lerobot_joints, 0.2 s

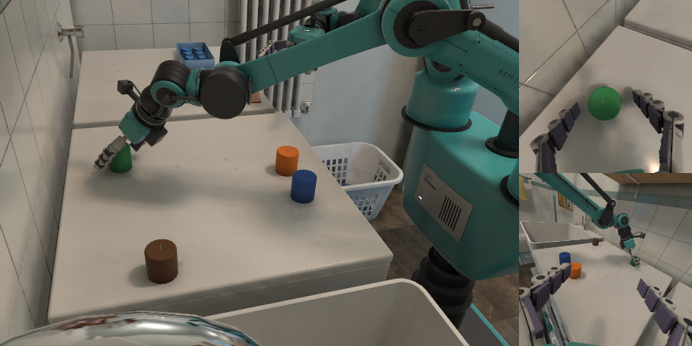R joints 58 28 162 76 102 88, 404 -318 175, 69 68 -24, 70 -72 -1, 116. L joints -23 67 116 16 55 154, 808 -209 29, 44 -43 -79, -69 -72 1, 98. Torso joints 141. Camera 769 659 534, -26 -80 -54, -96 28 5
{"right_j1.pos": 58.1, "right_j2.pos": 28.2, "right_j3.pos": 162.3, "right_j4.pos": 76.0, "right_j5.pos": 102.1, "right_j6.pos": 87.6, "right_grip.pos": 100, "left_j1.pos": -22.6, "left_j2.pos": 66.6, "left_j3.pos": 116.2, "left_j4.pos": 16.2, "left_j5.pos": 55.0, "left_j6.pos": 153.6, "left_grip.pos": 85, "t1.pos": 140.5}

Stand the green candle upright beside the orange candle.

{"right_j1.pos": 58.1, "right_j2.pos": 28.2, "right_j3.pos": 162.3, "right_j4.pos": 76.0, "right_j5.pos": 102.1, "right_j6.pos": 87.6, "right_grip.pos": 100, "left_j1.pos": -22.6, "left_j2.pos": 66.7, "left_j3.pos": 116.2, "left_j4.pos": 16.4, "left_j5.pos": 55.1, "left_j6.pos": 153.3, "left_grip.pos": 50, "t1.pos": 140.5}
